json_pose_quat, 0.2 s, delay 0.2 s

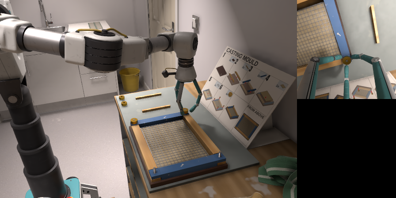R 679 -211 920, 0 0 -100, 72 69 0, 37, tips 0 -24 199, 21 12 199, -22 12 199. Base. Camera 315 -1049 1459, 21 86 -47, 96 -27 -6
{"arm": {"position": [0.679, -0.211, 0.920], "rotation": [0.002, -0.394, -0.919, -0.001], "gripper": 0.037, "thumb": [0.000, -0.024, 0.199], "index": [0.021, 0.012, 0.199], "middle": [-0.022, 0.012, 0.199]}, "base": [0.000, 0.000, 0.000]}

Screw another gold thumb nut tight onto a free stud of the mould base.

{"arm": {"position": [0.679, -0.211, 0.921], "rotation": [0.002, 0.151, -0.989, 0.000], "gripper": 0.036, "thumb": [0.000, -0.025, 0.199], "middle": [-0.021, 0.012, 0.199]}}
